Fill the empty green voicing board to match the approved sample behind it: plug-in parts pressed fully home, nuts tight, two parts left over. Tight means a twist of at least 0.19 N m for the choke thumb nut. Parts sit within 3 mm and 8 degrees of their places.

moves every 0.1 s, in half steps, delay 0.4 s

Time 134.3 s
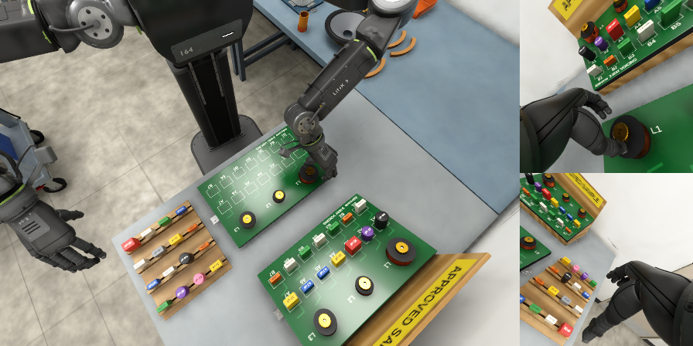C569 R413613263500600500560500420081t513490603i518589604m503590605r489590602l476588586e345569333 L539663314500600500419500558047t513496605i520436605m506436605r491466555l482467550e564579375

L471500487t512489500
L468500497t515494501e485502483
L468500509t516500502e492498490
L473500519t515508502e498496498
Re500502498 L485500527t510513503e500498502
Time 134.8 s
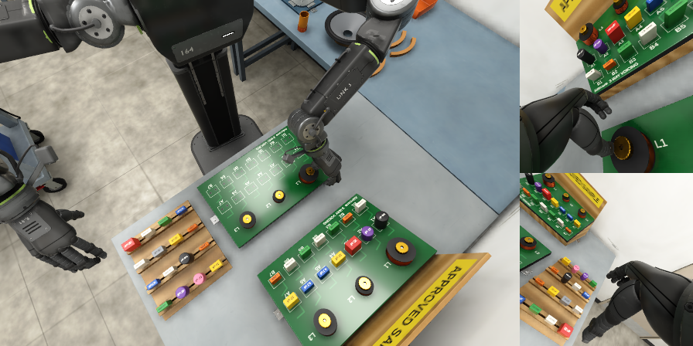C569 R413613263500600500560500420081t513490603i518589604m503590605r489590602l476588586e345570333 L540663309501600501419500559037t500485603i520436605m506436605r491466555l482467550e562580373

L491500530t505518503
L489502532t499518503
L481504533t495516502e496492496
L483502525t493511501e492488492
Lt493501500e494490494
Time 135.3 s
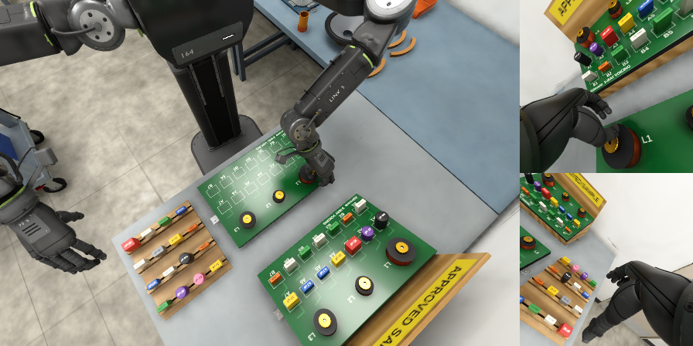C569 R413614262500600500560500420081t513490603i518589604m503590605r489590602l476588586e345570333 L535663309500600500419500559023t521472602i520436605m506436605r491466555l482467550e561580371

Re500502498 Lt494495499
L498498504
Lt498495500
Lt499498500
L502500502
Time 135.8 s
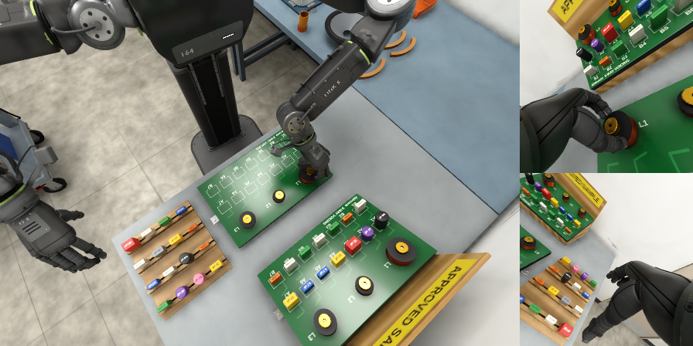C569 R413613262500600500560500420081t513490603i518589604m503590605r489590602l476588586e345570333 L533663314500600500419500558043t517492605i520436605m506436605r491466555l482467550e561578371

L512500493
L521500487
L526500493
L526500501
L526500507
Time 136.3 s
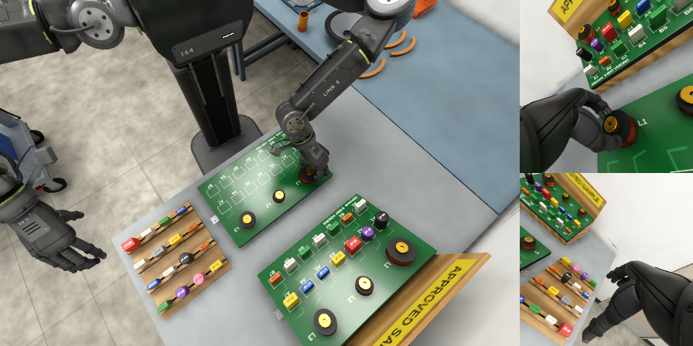C569 R413613262500600500560500420081t513490603i518589604m503590605r489590602l476588586e345570333 L532663315500600500419500558037t513485604i520436605m506436605r491466555l482467550e560578371

L528500505t499494500
L528498495t499492500
L525498485t499490499
L517498477t501488499
L507498472t504487499
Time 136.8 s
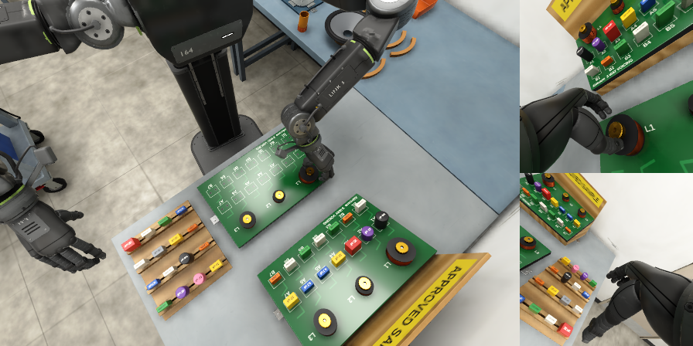C569 R413613262500600500560500420081t513490603i518589604m503590605r489590602l476588586e345570333 L536663313500600501419500558042t513490605i520436605m506436605r491466555l482467550e562578373

L491498472t507489500
L479500477t509493500
L470500489
L470500503t506503501e483500481
L475500515t503506501
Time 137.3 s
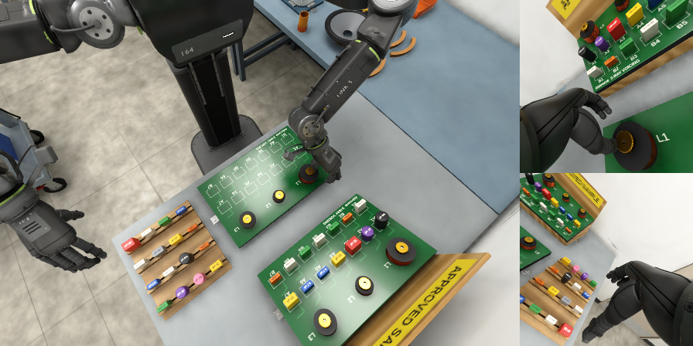C569 R413613262500600500560500420081t513490603i518589604m503590605r489590602l476588586e345570333 L541663311500600501419500558036t506485604i520436605m506436605r491466555l482467550e563578374

L483500523t502510502
L491500528t499511502
L499502530t495513502
L507502528t493514501
L517502525t491512500
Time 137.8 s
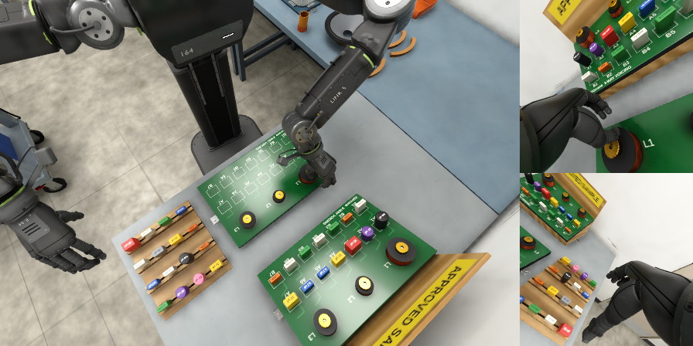C569 R413613262500600500560500420081t513490603i518589604m503590605r489590602l476588586e345570333 L536663308501600500419500558026t517474603i520436605m506436605r491466555l482467550e560579370

L525500519t490507500
L528500509t489500499
L528500497t492496500
L521498485t495494499
L513498477t499493500
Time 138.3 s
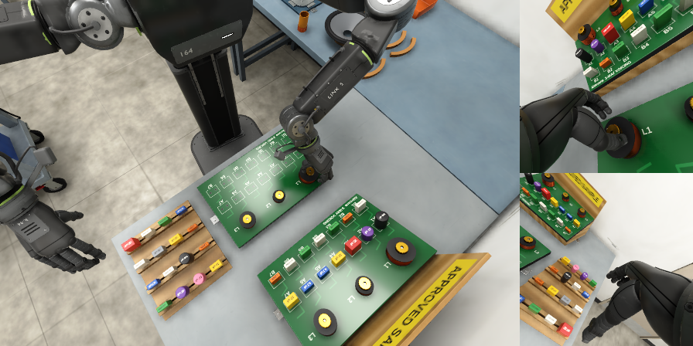C569 R413613262500600500560500420081t513490603i518589604m503590605r489590602l476588586e345570333 L535663312500600500419500558042t519491605i520436605m506436605r491466555l482467550e561578372

L503498474t502493500
L491498476t505493500
L481498479t509493501e481500477
L472500489t512494501e481502477
L468500497t515498502e485498483
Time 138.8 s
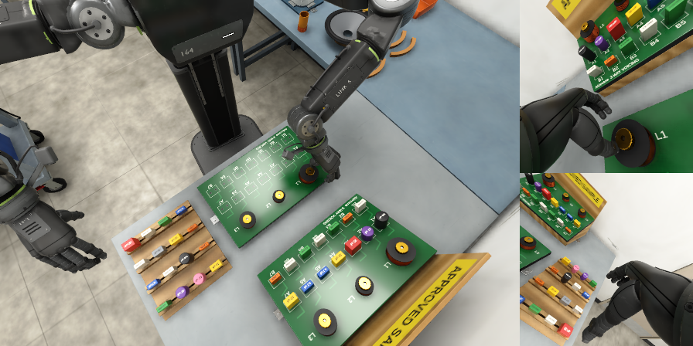C569 R413613262500600500560500420081t513490603i518589604m503590605r489590602l476588586e345570333 L540664312500600501419500558042t505491604i520436605m506436605r491466555l482467550e563578374

L468500509t516503502
L475500519t516510503
L483502527t512516503
L489502530t508521503
L483502533t506527504
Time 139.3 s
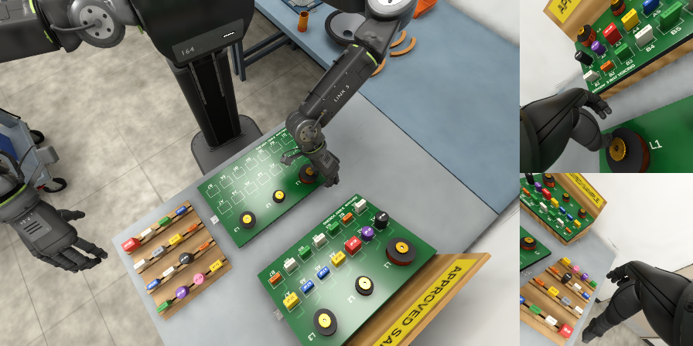C569 R414613262500600500560500420081t513490603i518589604m503590605r489590602l476588586e345569333 L538663308501600500419500559025t504473602i520436605m506436605r491466555l482467550e560578371

L471500533t502532504
L469500529t498538505
Lt497544504
Lt492543502
Lt491503499
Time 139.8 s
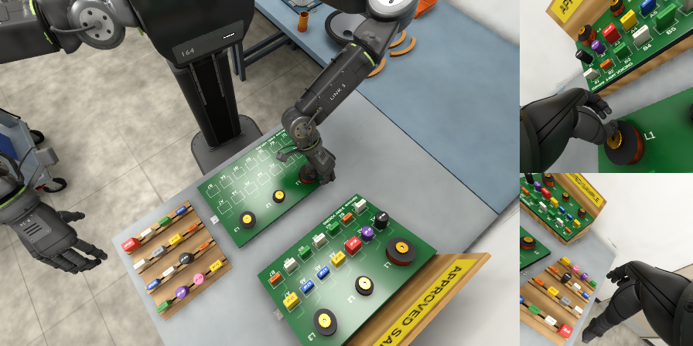C569 R413613262500600500560500420081t513490603i518589604m503590605r489590602l476588586e345569333 L536663311501600500419501558016t520465600i520436605m506436605r491466555l482467550e561578371

Lt494485501
Lt495480501
Lt497487500
hold
L498496504
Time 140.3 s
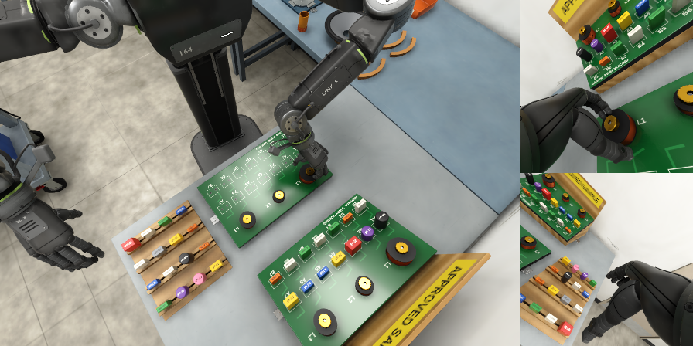C569 R412613263500600500560500420081t513490603i518589604m503590605r489590602l476588586e344569333 L532663315501600500419500558057t519505603i520436605m506436605r491466555l482467550e561579371

hold
L500498502
hold
hold
hold
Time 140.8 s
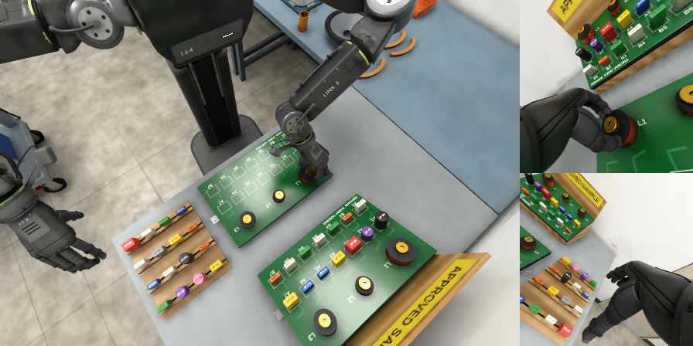C569 R413613262500600500560500420081t513490603i518589604m503590605r489590602l476588586e345569333 L532663315500600500419500558037t513486604i520436605m506436605r491466555l482467550e561579371

L500500502498500502500t500499500i500503500m500502500
Lt500493500i500508500m500508500
Lt500489500i500512500m500512500
L500500502t500489500
Lt500496500i500503500m500502500
L498500504500502500500t500496499i499503499m499503499
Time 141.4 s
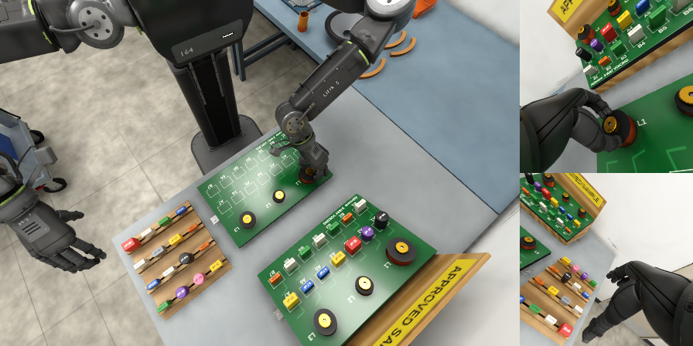C569 R413613262500600500560500420081t513490603i518589604m503590605r489590602l476588586e345569333 L532663315500600500419500558036t513485604i520436605m506436605r491466555l482467550e561579371

Lt502483494i498509497m499509496r500500498l500500499
L500500504500506500500t503473489i497515495m499515493l500500498
L500498502500516500500t504471487i497517494m499517492r500500497l501500498
L500498502500530500500t504471487i497518493m499518492l501499498e509488512
L500498502500540500500r500500498l501499498
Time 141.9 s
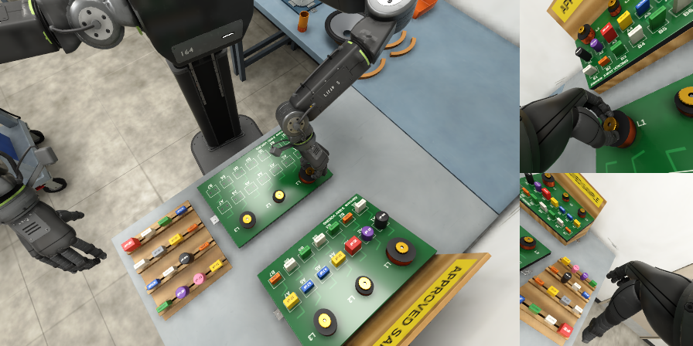C569 R413613262500600500560500420081t513490603i518589604m503590605r489590602l476588586e345569333 L532663314500600500419500559021t512477605i520444606m505444606r491466555l482467550e561579371

L500498504498544500500r500500498
L500498504498546500500m501516493r500500498l500500498e521498529
L500498504500548500500e530510541
L500498502500548500500t500472487m502515493r500500498l500500498e532520545
L498498502500548500500e532524547
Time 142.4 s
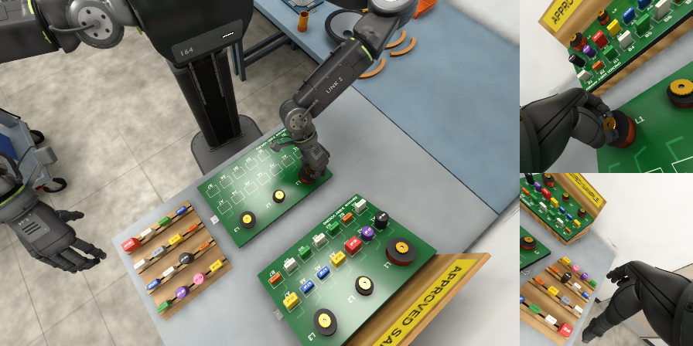C569 R413613262500600500560500420081t513490603i518589604m503590605r489590602l476588586e345569333 L532664314500600500429500571017t513475604i519445605m503446605r492466552l482466547e562577373

L498498502498548500500t496472487i499519493r500499498l500500498
L496498502498548502500e522514537
L496498502498548502500e520512535
L494498502500546502500t494472487i497518494r500499499l500499499
L494498502500536500500
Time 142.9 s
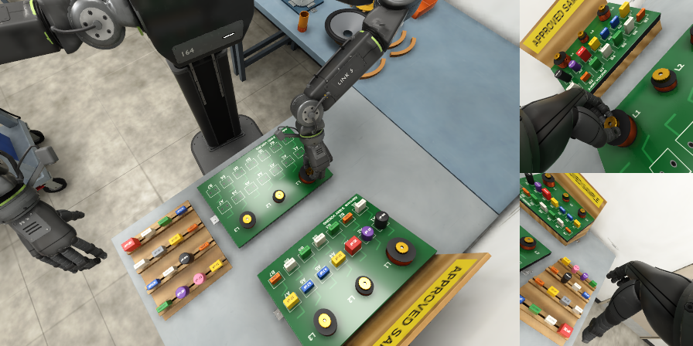C569 R413613262500600500560500420081t513490603i518589604m503590605r489590602l476588586e345570333 L533664315500600500455500589017t518475604i519445605m504447605r492466549l482466544e567579380

hold
Lt493472487r500499499
hold
hold
Lt492472487
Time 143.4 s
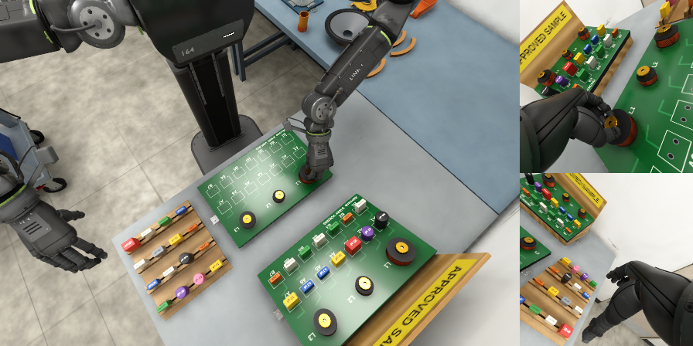C569 R413613262500600500560500420081t513490603i518589604m503590605r489590602l476588586e345569333 L533664315500600500482500598016t518475604i521445606m504447605r492465548l482465542e571581387

hold
Rr500499500 Lt491472487
Ri501500500m501500500r500483501l501493503
Ri502500500r501456489l503469505
Rm502500500r502446464l506449489
Rr502462455l505453465
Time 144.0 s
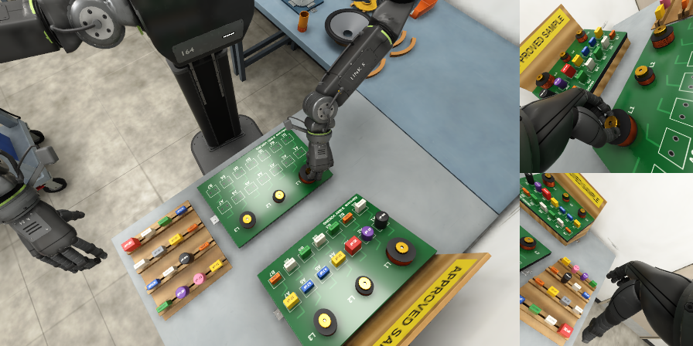C569 R413613262500600500560500420081t513490603i518589604m503590605r489590602l476588586e345569333 L533664315500600500484500599017t517475604i521445606m504447605r492464547l482465542e571580387

Rr501486465l504475460
Rl501495475 L494498500500502502500t492472487m501514493
Rr500500496l500501491
R500500504t500502501i500495501m500497500r500500498l500500497 L494498500500504502500
R514500509t500508501i500489501m500492500l500500498 L492498502500514502500
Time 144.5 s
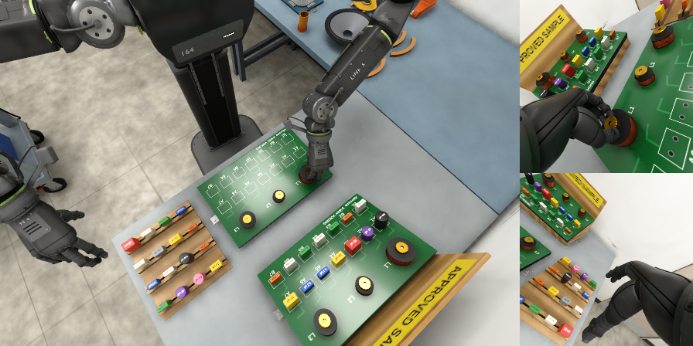C569 R413613262500600500560500420081t513490603i519589604m505590605r491539582l479546586e345569333 L533664315500600500484500599017t515475604i521445606m504447605r492464547l482465542e571580387

R531500517t500511501i500486501m500488500 L490498504500522502500t506486495i497513495m499509496e502502506
R553498528t500512501i500488500m500488500 L490498510500516500500t502512506i499501500m499500500
R574496537t500512500i500489500m500488500e537658434 L495498512500506500500t501519508i501495501m500497501
R596498544t500512500i500489500m500488500e561664421 L497500512500492500500t501520508i501495501m500496501
R612500545500500500500t500512500i500489500m500488500e578628417 L496502508502484502500t501521507i501496500m500497500
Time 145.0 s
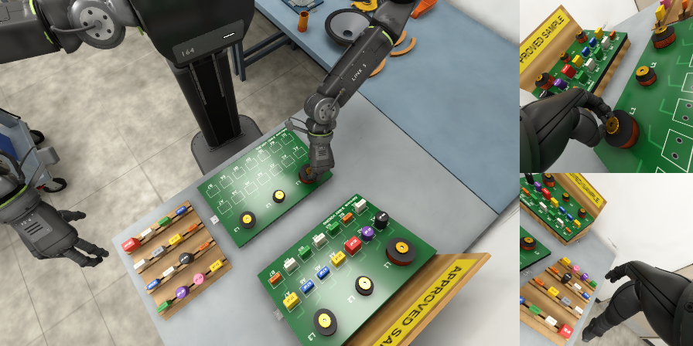C569 R414613262500600500560500420081t513492604i520584605m505587605r491534556l482532550e345570333 L533664314500600499486501599000t503455595i521449605m506450604r492464547l482465542e571580387

R622516545t500512500i500489500m500488500e585584420 L500506506502484502500t501518506i501496500m500498500
R618538541t500511500i500495500m500489500e575548435 Lt502522505i500494500m500496499r500501501l500500501
R590572534t500505500i500495500m500495500e542520464 L502506506t506530506i499491500m499490499r500500503l500501503
R555602524t500503500m500497500e512502489 L500502506t508534506m499492500r500501504l500502505
R525622515t500503499i500496499m500497499 L498486508t511536505i499496500r500503504l500501503
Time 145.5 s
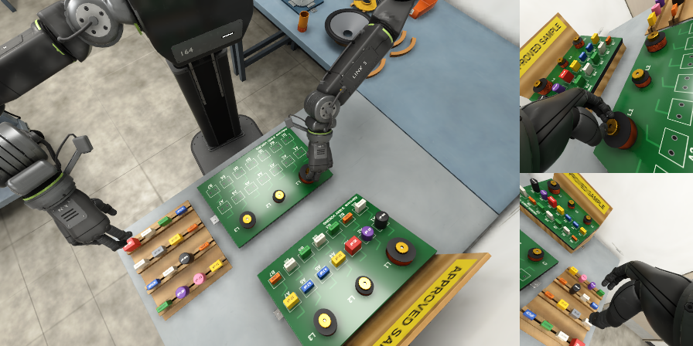C569 R428614268500600500560500420044t513510605i520565606m505568605r491534556l482532550e351593322 L532662314500600499490501599004t504461598i521445606m506444606r492464547l482465542e572581389

R506634508t501515496i499492498m500492497r500500498l500501498 L498470510500496500500t512534503r500502505
R500638504500498498500t500504499i500498499m500498499r500500499l501500500 L505436512500494500500t504505501l501501502
R498636504t500498501i501502501m500502501 L515418525t498490500r500499503l501501503
R496622504r500500501 L532418555500496500500t496485501r500500502
R496606506 L550428586500496500500t497490500
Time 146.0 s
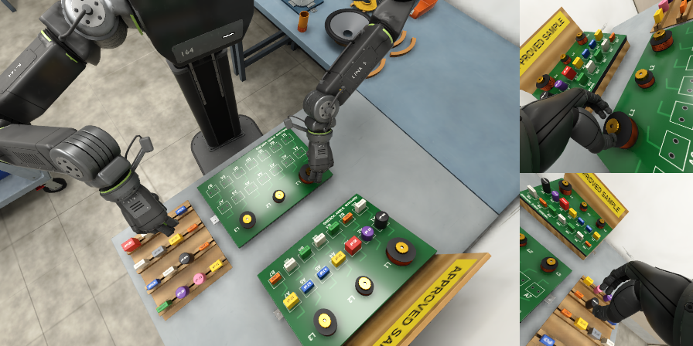C569 R445628274499600500560500420025t513520605i520557605m505558605r491534556l482532550e360598314 L532662315499600500486500599040t511488604i520435606m505435605r492465551l481467546e572581388

R498582504i500501500 L565444609500494500500l500500501e534496649
R498558504 L573458621e527520669
R500536504 L578468627502494502500e514534682
L578470629e496540688
L578472629502496500500
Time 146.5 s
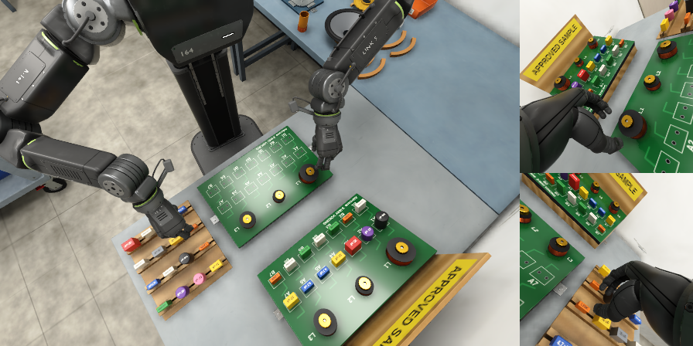C569 R445653274500600500561500421023t513522605i520557606m505557605r492533555l483533550e359605317 L536649321500600499483501598040t513488605i520435606m505435605r492466555l482468549e575574399

R498500500 L574472627502496500500
L569474619502496500500
L561476607502496500500
L552482590502496500500
L539486570502496500500
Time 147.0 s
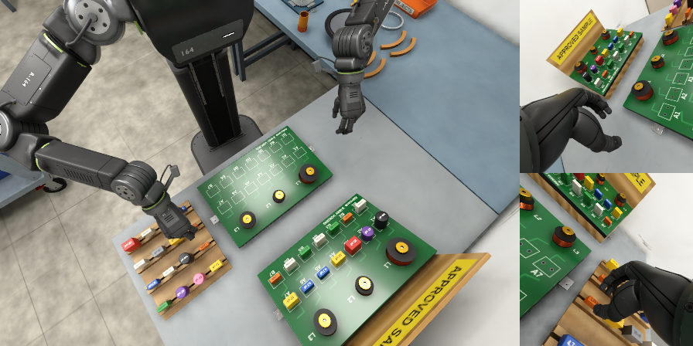C569 R445661274500600500561500421023t513521605i520557605m505557605r492533556l483533550e360607317 L551641345499600499479501598039t512486605i520435606m505435605r492467556l482468550e578579435

L526492545502496500500
L513494525
hold
hold
hold
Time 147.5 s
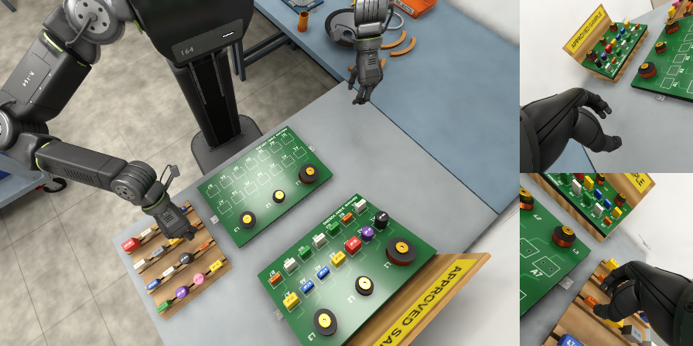C569 R445661274500600500561500421023t513521605i520557605m505557605r492533556l483533550e360608317 L563637363499600499477501597039t512486605i520435606m505435605r492467556l482468550e568589462

hold
hold
hold
L500500498
hold
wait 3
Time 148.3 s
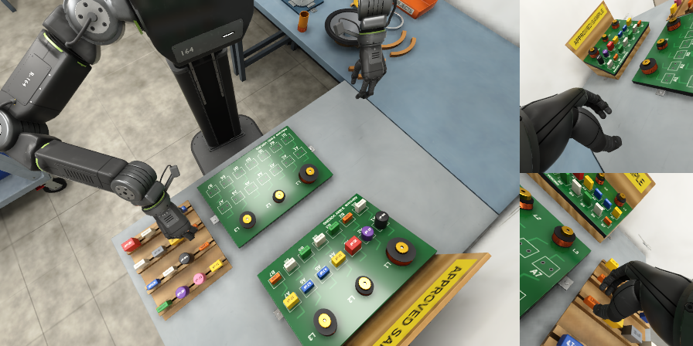C569 R445661274500600500561500421023t513521605i520557605m505557605r492533556l483533550e360608317 L565636367499600500475500597039t512486605i520435606m505435605r492467556l482468550e565591465

R498514500
R498528498
R498542498
R498546498t500504500i500497500m500497500
R498540500t500506500i500495500m500495500
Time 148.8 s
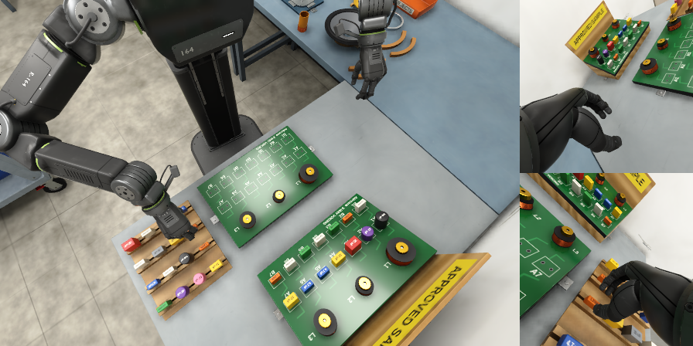C569 R445661274500600500561500421023t513521605i520557605m505557605r492533556l483533550e360608317 L565636367499600500475500597039t512486605i520435606m505435605r492467556l482468550e566590465

R500528502t500506500i500495500m500495500
R500516502t500506500i500494500m500495500
Rt500505500i500494500m500495500
Rt500505500i500494500m500495500
Rm500494500
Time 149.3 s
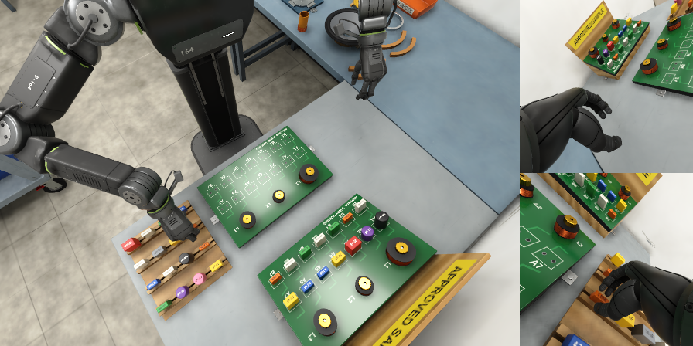C569 R445669273500600500561500421016t513525605i520554605m505554605r492533556l483533550e361610318 L565636367499600500475500597039t512486605i520435606m505435605r492467556l482468550e566590465

Rt500505498i499497499m500498499
Rt501510497i498495498m500497498r500500498l500500499
Rt501515494i498493497m499495496l500500498
R498498502m499494497r500500497
R498488500t501515495i499492497m499493497l501500498
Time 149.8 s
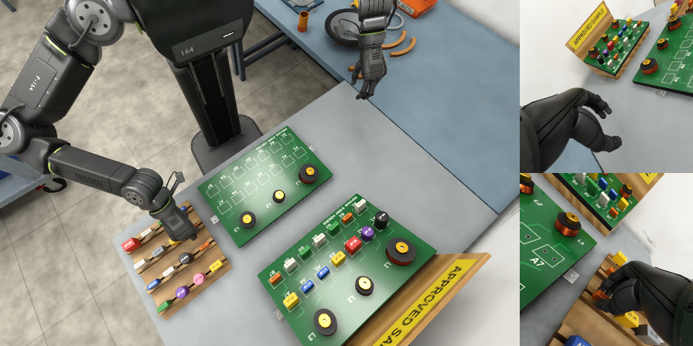C569 R445670273500600500561500421007t513529605i521548606m506549606r492533556l483533550e361611318 L565636367499600500475500597039t512486605i520435606m505435605r492467556l482468550e566590465

R498474504r500500498l501500498
R505460518r500500498
R514454537r500500498l500500498
R527462567
R540474592i498492497r500500498l500500498
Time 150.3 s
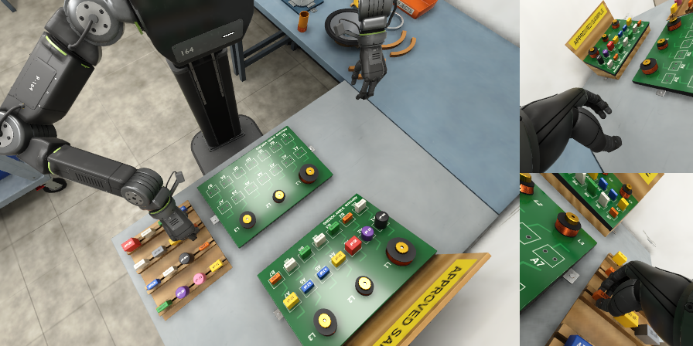C569 R445670273500600500561500421005t513531604i520548606m505549605r492533553l483533548e361611318 L565636367499600500475500597039t512486605i520435606m505435605r492467556l482468550e566590465

R547488608
R547496610
R540500598r500501498l500501499
R534500581
R522506557
